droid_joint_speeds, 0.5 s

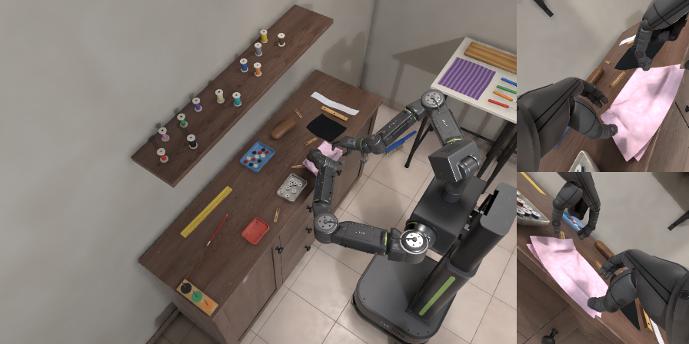R joints 100 50 -117 122 21 -57 95, 558 -146 284, 37 5 -93, 92 12 37, 43, tips 12 12 104, 20 67 106, 6 67 105, -8 34 55, -17 33 50. L joints 84 24 -90 89 52 -47 46, 615 -34 294, 18 -14 -97, -81 54 -23, 39, tips 13 -14 104, 20 -65 106, 5 -65 105, -8 -34 55, -18 -33 50. Torso joints 604. Base. Camera 69 959 1903, 38 -41 -83, -80 -60 -7

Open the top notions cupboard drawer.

[-0.69, -0.36, 0.00, 0.09, -1.30, -0.61, 0.40, 0.41, 0.000, 0.000, 0.000, 0.000, 0.000, 0.000, 0.000, 0.000, 0.000, 0.000, 0.000, 0.000, 0.000, 0.000, 0.000, 0.03, -0.18, 0.01, -0.24, 0.02, -0.26, 0.20, 0.50, 0.000, 0.000, 0.000, 0.000, 0.000, 0.000, 0.000, 0.000, 0.000, 0.000, 0.000, 0.000, 0.000, 0.000, 0.000, 0.001, 0.000, 0.000, 0.000]
